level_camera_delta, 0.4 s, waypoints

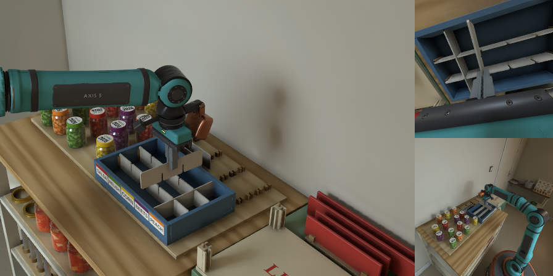R -68 816 1187, 1 100 0, -61 0 80, 2. Camera 946, 2 53 85, 100 -3 0

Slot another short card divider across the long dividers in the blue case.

R493500498500497500498
